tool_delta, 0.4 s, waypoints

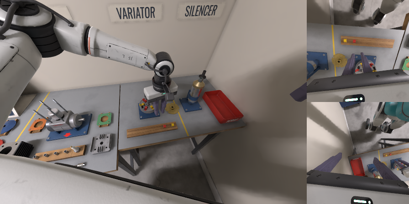R 400 164 149, 0 100 0, -98 0 20, 128. L 30 427 303, 0 100 1, -92 0 -39, 23. Base. Head 11 49. Camera 1337, 0 76 65, 100 0 0

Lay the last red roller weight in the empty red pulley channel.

R500500500 L545488534500500525500 B500500500 E500500
